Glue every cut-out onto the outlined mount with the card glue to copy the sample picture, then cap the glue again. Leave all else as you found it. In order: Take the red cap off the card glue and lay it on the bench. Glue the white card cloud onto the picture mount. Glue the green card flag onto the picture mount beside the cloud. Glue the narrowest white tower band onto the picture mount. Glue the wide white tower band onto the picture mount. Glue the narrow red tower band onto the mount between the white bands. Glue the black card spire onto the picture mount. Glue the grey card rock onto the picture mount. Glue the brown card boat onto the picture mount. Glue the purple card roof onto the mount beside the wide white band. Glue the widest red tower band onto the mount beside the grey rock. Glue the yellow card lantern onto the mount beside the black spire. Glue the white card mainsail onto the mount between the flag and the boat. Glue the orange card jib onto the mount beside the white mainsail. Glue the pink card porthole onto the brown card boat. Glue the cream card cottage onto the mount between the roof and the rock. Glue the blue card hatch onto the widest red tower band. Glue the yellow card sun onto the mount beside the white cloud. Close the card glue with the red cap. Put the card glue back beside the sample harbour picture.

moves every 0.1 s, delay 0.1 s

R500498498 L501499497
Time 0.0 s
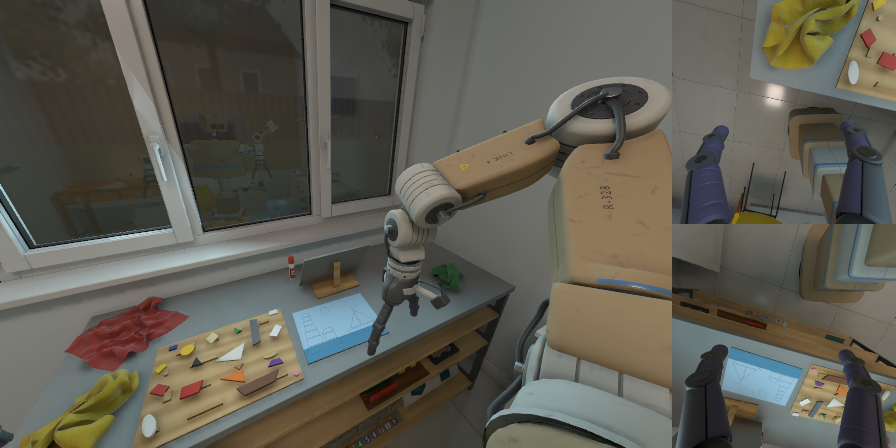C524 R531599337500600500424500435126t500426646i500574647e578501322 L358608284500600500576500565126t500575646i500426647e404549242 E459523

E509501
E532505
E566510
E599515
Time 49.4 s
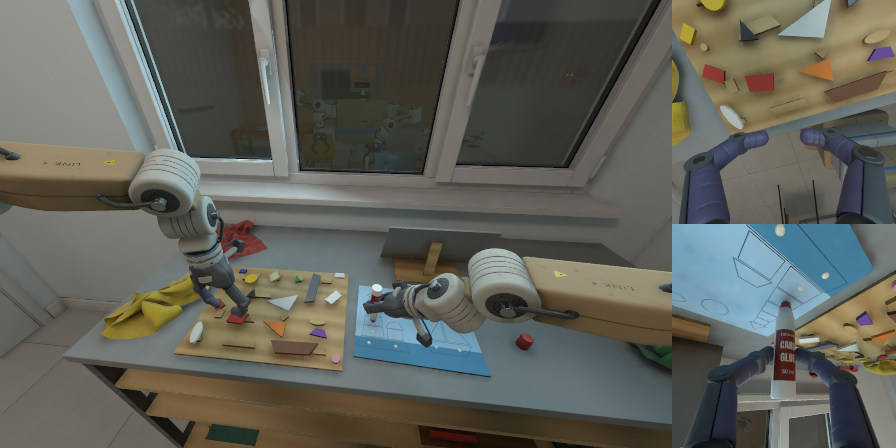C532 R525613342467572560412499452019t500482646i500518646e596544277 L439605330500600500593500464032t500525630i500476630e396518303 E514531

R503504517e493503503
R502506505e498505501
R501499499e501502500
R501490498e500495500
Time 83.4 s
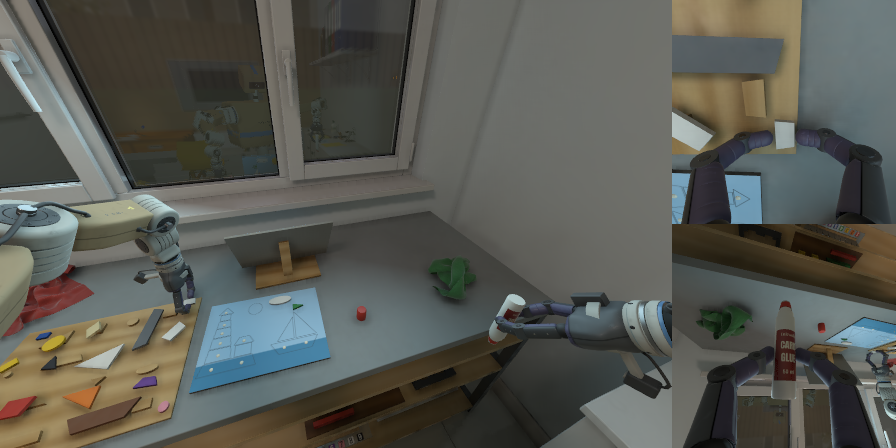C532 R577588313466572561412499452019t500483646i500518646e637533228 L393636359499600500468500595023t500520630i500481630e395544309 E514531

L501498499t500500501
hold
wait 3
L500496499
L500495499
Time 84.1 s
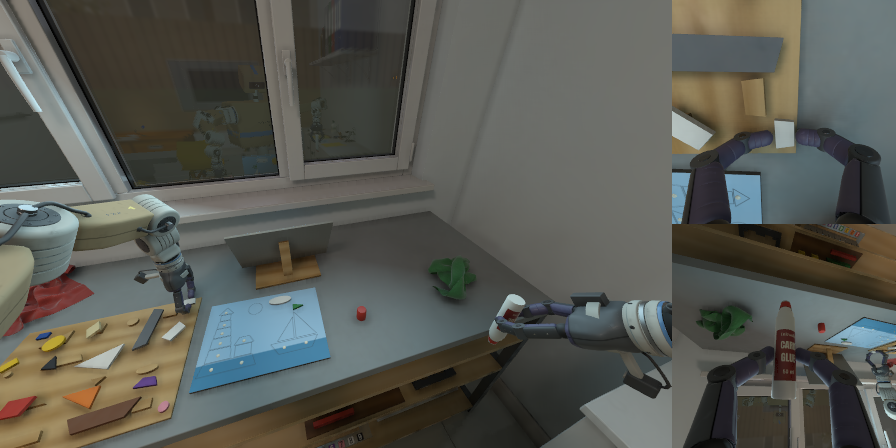C532 R577588313466572561412499452019t500483646i500518646e637533228 L393636359499600500468500595023t500520630i500481630e396544309 E514531

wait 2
L500498498
hold
Lt500495499i500505500
hold
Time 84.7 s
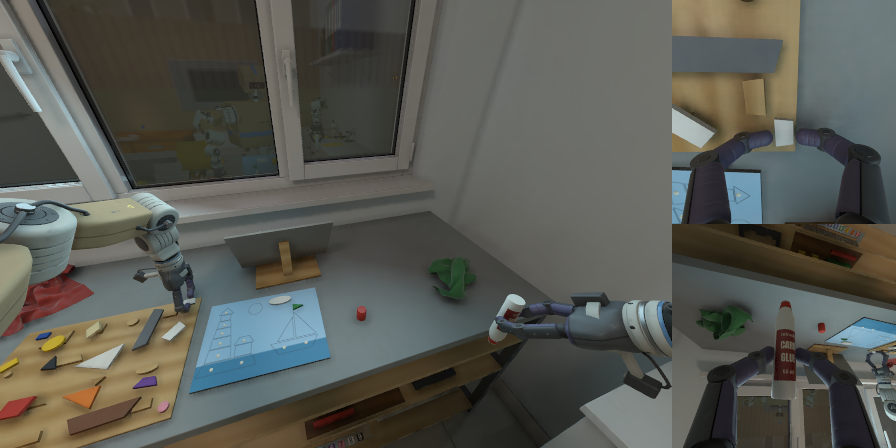C532 R577588313466572561412499452019t500483646i500518646e637533228 L393635359499600500468500595023t500520630i500481631e396543309 E514531

Lt500495500i500505500
Lt500497500i500505500
Lt500502500i500501500
Lt500500498i500504498
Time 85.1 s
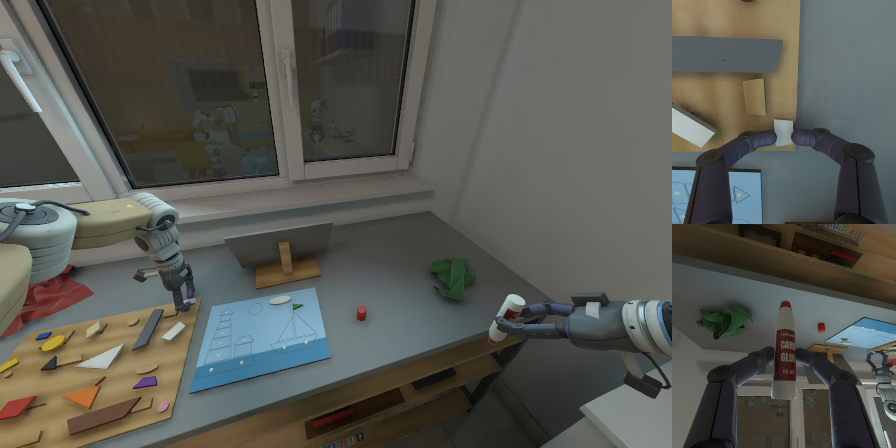C532 R577588313466572561412499452019t500483646i500518646e637533228 L393634359499600500468500595014t500516631i500485631e396543309 E514531

Lt500498498i500505497
Lt500496498i500506497
hold
hold
L501488498
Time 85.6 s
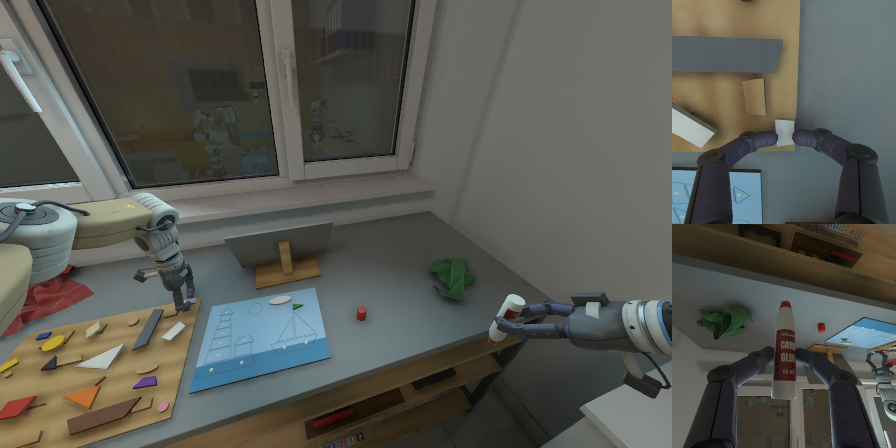C532 R577588313466572561412499452019t500483646i500518646e637533228 L393635359499600500468500595014t500517630i500486630e396543309 E514531

L504479496
L515476490500501500500
L528479483500503500500
L537485478500503500500
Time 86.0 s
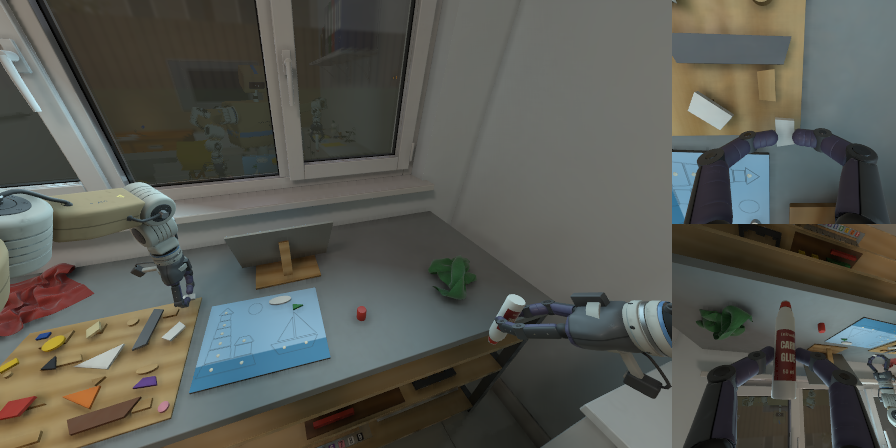C532 R577588313466572561412499452019t500483646i500518646e637533228 L398627357499600500469500595014t500517630i500486630e393539307 E514531

L541492476500503500500
L543498475
L542501476499502499500
L537504478499503499500
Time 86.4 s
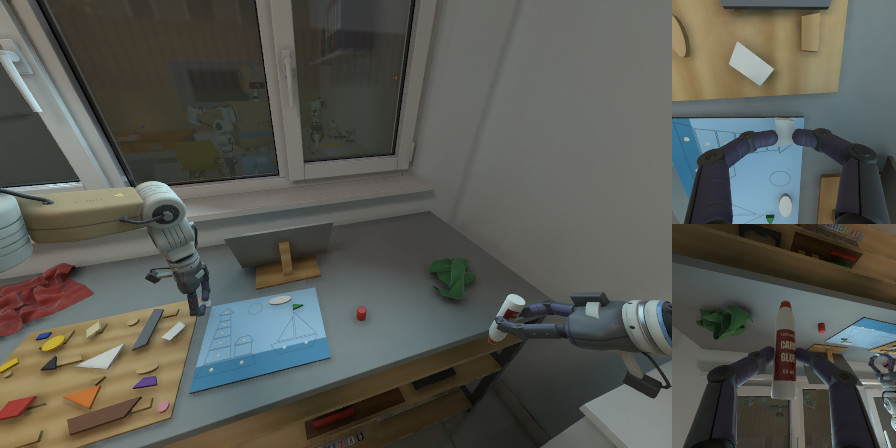C532 R577588313466572561412499452019t500483646i500518646e637533228 L417625346499600501473499596014t500517630i500486630e389537304 E514531

L531507482
L518510489e507502506
L508511494
L502508498
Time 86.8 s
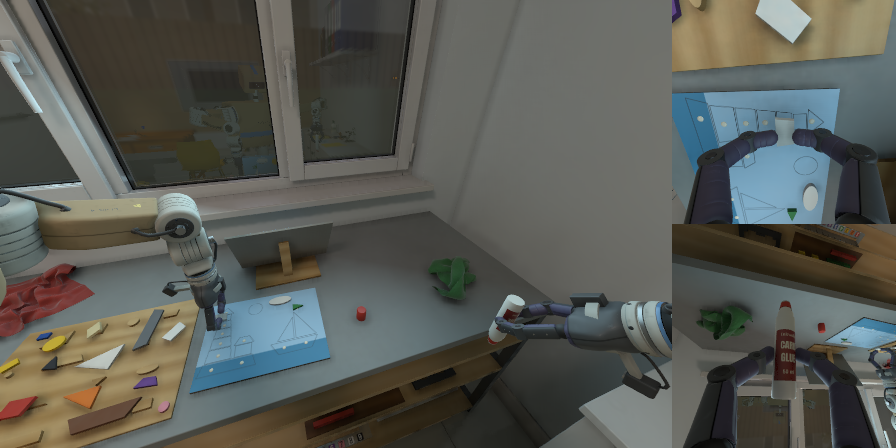C532 R577589313466572561412499452019t500483646i500518646e637534229 L425629341499600500475499597014t500517630i500486630e391538306 E514531

L500504499
hold
L500499499
hold
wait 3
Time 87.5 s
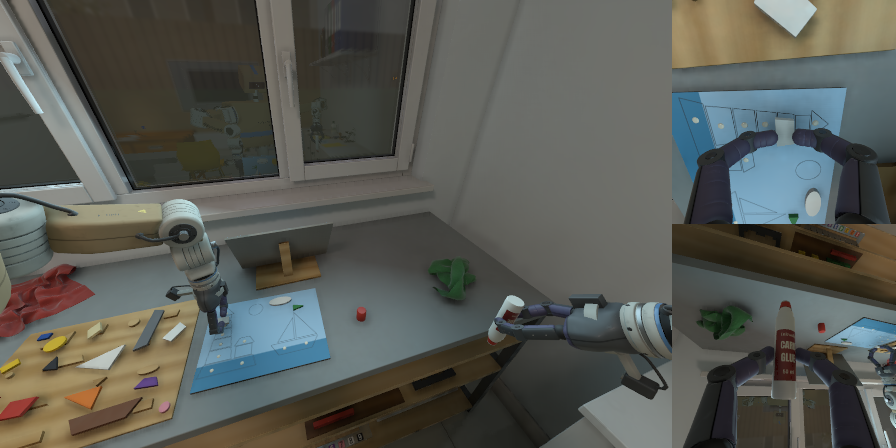C532 R577589313466572561412499452019t500483646i500518646e637534229 L426632341500600500475500597014t500517630i500486630e392539306 E514531

hold
L498499500
hold
Rt500522490i500469485
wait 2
L501500499500501500500
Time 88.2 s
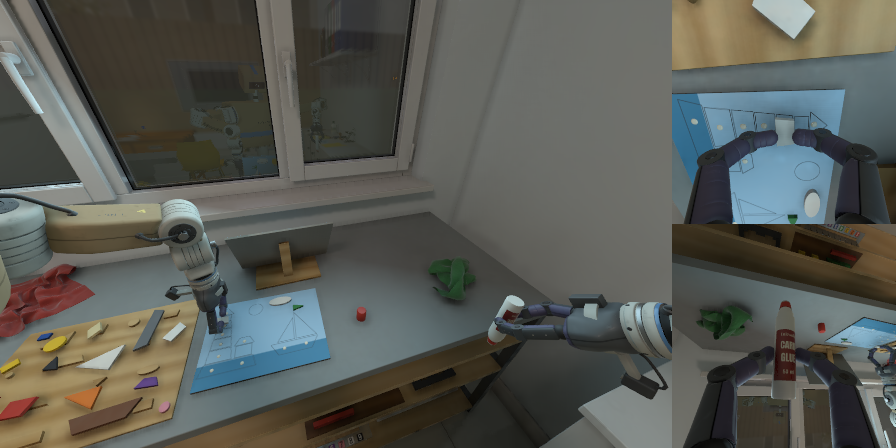C532 R577589313466572561412499452019t500483646i500518646e637534229 L425632341500600500475500597014t500517630i500486630e392539306 E514531

L501502499
L501503498500502500500
L501503498
L501504499
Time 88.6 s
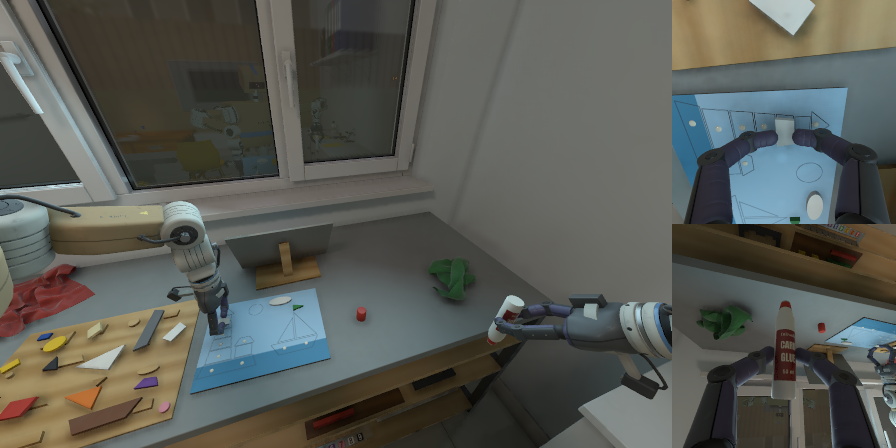C532 R577589313466572561412499452019t500483646i500518646e637534229 L426633341500600500477500597014t500517630i500486630e392540306 E514531

L500505499
L500504499
L500502499t500497499i500504499
Lt500499500i500502500
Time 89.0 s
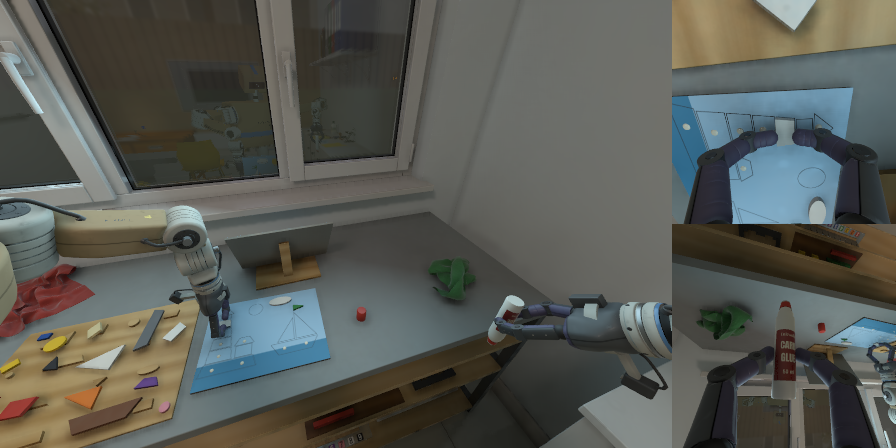C532 R577589313466572561412499452019t500483646i500518646e637534228 L426636341500600500477500597014t500517630i500486631e393541307 E514531

Lt500501500i500499500
L499499499t500504500i500497500
hold
Lt500501500i500496500
hold
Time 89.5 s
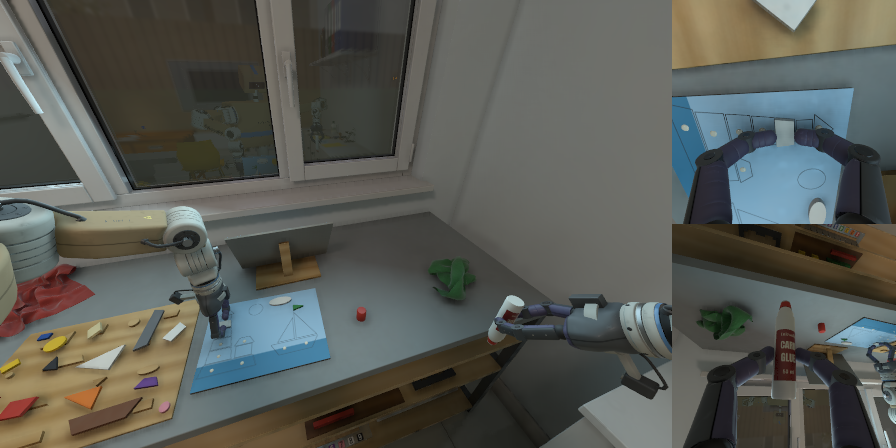C532 R577589313466572561412499452019t500483646i500518646e637534229 L426636341500600500477500597020t500520630i500484631e393541307 E514531

hold
hold
hold
L500489499501502500500
L498481498501505500500t500505500i500495500
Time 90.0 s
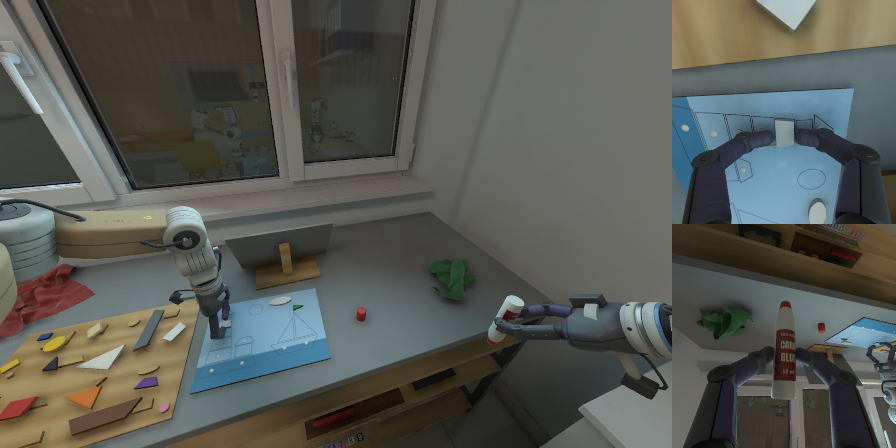C532 R577589313466572561412499452019t500483646i500518646e637534229 L426636341500600500477500597021t500519630i500482631e393541307 E514531

L486480495500513500500t500514502i500487500
L472485491499520500500
L462490489500525500500t500509501i500491500
L458493488500525500500
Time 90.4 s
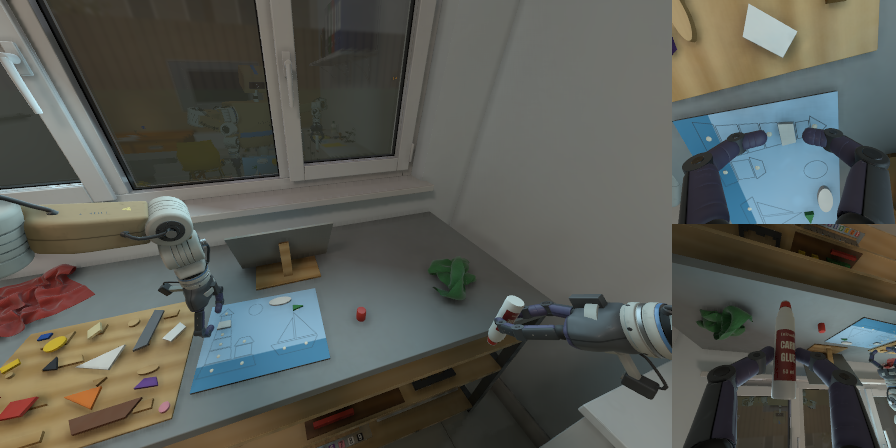C532 R577589313466572561412499452019t500483646i500518646e637534228 L420629340500600500495500600041t500530632i500472631e387538303 E514531

L462495489500523500500t500500499
L469495491500519500500t500500499
L477496493500514501500
L485497495500510501500t500500499
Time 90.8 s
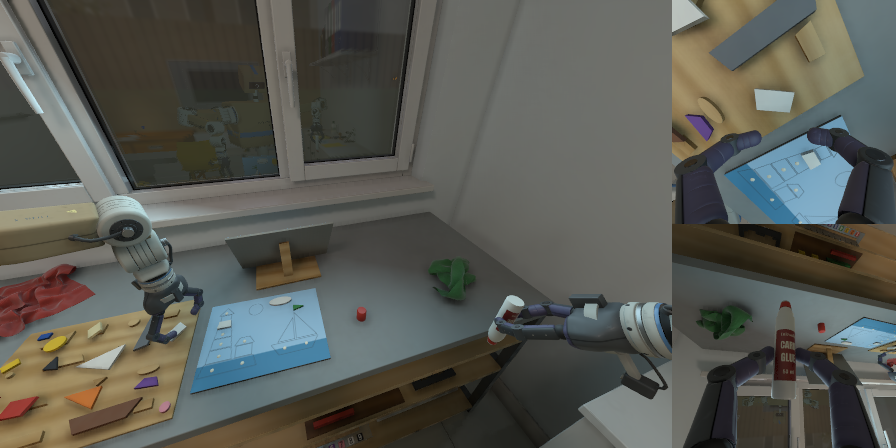C532 R577589313466572561412499452019t500483646i500518646e637534229 L404627336501600501528499596047t500533631i500468631e377538293 E514531

L491498497500506501500
L496498498
L498498498500501500500
hold
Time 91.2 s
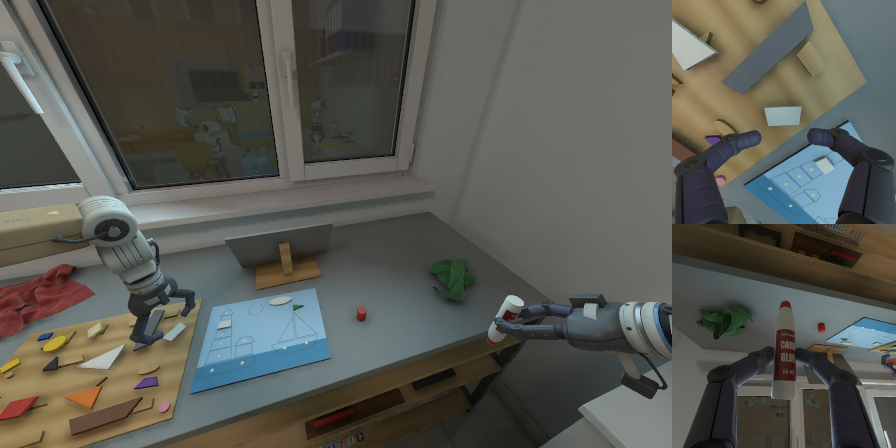C532 R577589313466572561412499452019t500483646i500518646e637534229 L400626335500600500537500593047t500533630i500468631e375538291 E514531

hold
hold
hold
L500506500
L498513500
